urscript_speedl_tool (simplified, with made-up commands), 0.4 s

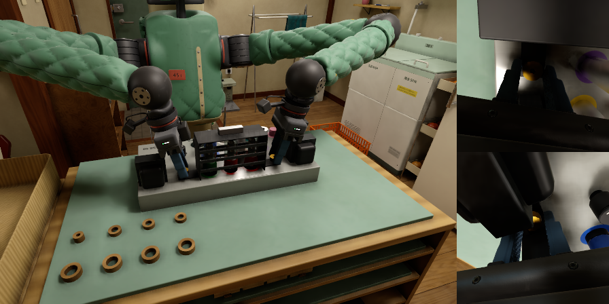R -109 385 565, 24 97 3, -12 0 99, 29. L 126 387 628, -24 97 -4, -12 1 99, 29. Base. Camera 470, 0 51 86, 100 0 0

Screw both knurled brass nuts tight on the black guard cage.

right: speedl(in_tool([-0.001, -0.004, 0.001, -0.39, 0.00, -1.56]), a=5)
right: rq_move(187)
left: speedl(in_tool([0.000, 0.001, 0.000, 0.39, -0.01, -1.55]), a=5)
left: rq_move(188)
set_base([0.000, 0.000, 0.000])
